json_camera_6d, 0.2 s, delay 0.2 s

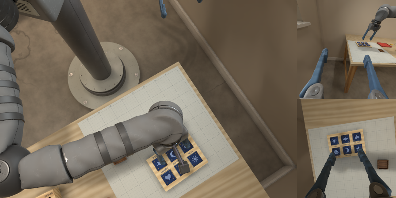R 81 170 744, 18 47 87, -84 53 -11, 80. L 116 -322 796, 41 91 -1, -91 41 -5, 124. Camera 868, -1 -23 -97
{"right": {"position": [0.081, 0.170, 0.744], "rotation": [0.513, 0.708, -0.484, -0.840, 0.531, -0.114], "gripper": 0.080}, "left": {"position": [0.116, -0.322, 0.796], "rotation": [0.044, -0.031, -0.999, -0.911, 0.409, -0.053], "gripper": 0.124}}

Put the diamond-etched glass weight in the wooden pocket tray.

{"right": {"position": [0.057, 0.131, 0.736], "rotation": [0.515, 0.712, -0.478, -0.841, 0.528, -0.119], "gripper": 0.080}, "left": {"position": [0.116, -0.322, 0.796], "rotation": [0.044, -0.030, -0.999, -0.910, 0.410, -0.053], "gripper": 0.124}}
